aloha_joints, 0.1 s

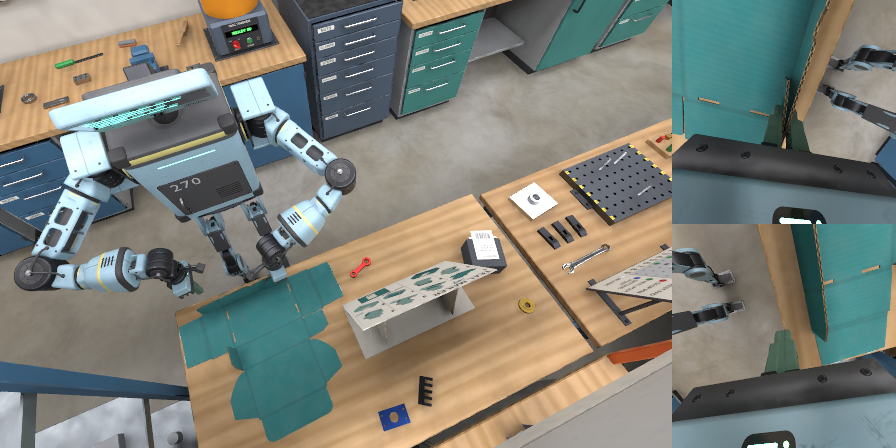R joints 79 48 -90 126 63 -77 -9, 355 -154 78, 13 13 -98, 99 -2 13, 0. L joints 88 33 -101 106 77 -69 -11, 408 105 52, 2 -13 -99, -100 -8 -1, 7. Torso joints 508. Base. Camera 885 180 1151, -47 16 -87, 39 92 -4
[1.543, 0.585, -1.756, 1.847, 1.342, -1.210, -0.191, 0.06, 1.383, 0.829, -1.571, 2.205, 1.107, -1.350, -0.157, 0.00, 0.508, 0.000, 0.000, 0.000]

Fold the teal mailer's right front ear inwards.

[1.544, 0.581, -1.757, 1.844, 1.345, -1.215, -0.192, 0.04, 1.343, 0.822, -1.591, 2.180, 1.056, -1.320, -0.161, 0.00, 0.508, 0.000, 0.000, 0.000]
